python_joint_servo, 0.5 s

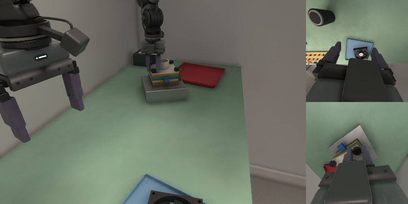R joints 70 37 -99 105 -73 -20 47, 397 -166 152, 0 0 -100, 95 33 0, 31. L joints -59 86 43 139 -81 -13 135, 251 390 269, 0 0 -100, 0 -100 0, 94. Torso joints 742. Base. Camera -49 531 453, 47 -73 -50, -84 -54 -2
right.servo_j([1.224, 0.645, -1.730, 1.826, -1.274, -0.357, 0.816])
right.gripper.move(0.031)
left.servo_j([-1.023, 1.509, 0.745, 2.424, -1.410, -0.231, 2.358])
left.gripper.move(0.094)
torso.move(0.742)
base.move(0.000, 0.000, 0.000)

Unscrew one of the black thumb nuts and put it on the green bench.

right.servo_j([1.224, 0.645, -1.730, 1.826, -1.275, -0.357, 0.815])
right.gripper.move(0.000)
